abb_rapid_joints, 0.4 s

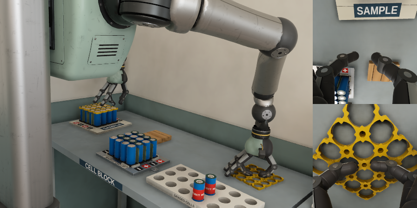R joints 81 30 -124 65 -51 8 6, 589 -297 4, 0 -1 -100, -57 82 0, 20, tips 0 -21 128, 23 98 133, 0 16 130, -23 98 133. L joints 102 52 -125 98 -64 3 -49, 516 349 153, 0 0 -100, 100 -7 0, 20, tips 0 20 145, 23 -102 129, 0 -18 146, -23 -98 133. Torso joints 891. Base. Camera -434 -713 511, 73 64 -25, 67 -74 5
T_ROB_R: MoveAbsJ [80.6,29.8,-124.5,64.8,-51.0,7.7,5.9], vmax, fine, tool0;
T_ROB_R: g_MoveTo 20.0;
T_ROB_R: Set_thumb [0.0,-21.3,128.2];
T_ROB_R: Set_index [23.0,97.9,133.2];
T_ROB_R: Set_middle [0.0,16.4,129.6];
T_ROB_R: Set_ring [-23.0,97.8,133.1];
T_ROB_L: MoveAbsJ [102.0,52.3,-125.0,98.5,-63.6,3.3,-49.0], vmax, fine, tool0;
T_ROB_L: g_MoveTo 20.2;
T_ROB_L: Set_thumb [0.0,20.1,145.2];
T_ROB_L: Set_index [23.0,-102.3,129.4];
T_ROB_L: Set_middle [0.0,-17.8,146.3];
T_ROB_L: Set_ring [-23.0,-97.7,133.4];
Set_torso [891.4];
Set_base [0.0,0.0,0.0];

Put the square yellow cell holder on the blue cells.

T_ROB_R: MoveAbsJ [81.9,30.6,-124.0,66.6,-52.2,7.4,6.3], vmax, fine, tool0;
T_ROB_R: g_MoveTo 0.5;
T_ROB_R: Set_thumb [0.0,-17.4,127.1];
T_ROB_R: Set_index [23.0,95.7,134.6];
T_ROB_R: Set_middle [0.0,10.1,128.3];
T_ROB_R: Set_ring [-23.0,98.5,132.7];
T_ROB_L: MoveAbsJ [102.0,52.3,-125.0,98.6,-63.6,3.3,-49.0], vmax, fine, tool0;
T_ROB_L: Set_thumb [0.0,20.6,145.2];
T_ROB_L: Set_index [23.0,-102.9,129.4];
T_ROB_L: Set_middle [0.0,-17.3,146.3];
T_ROB_L: Set_ring [-23.0,-102.0,129.3];
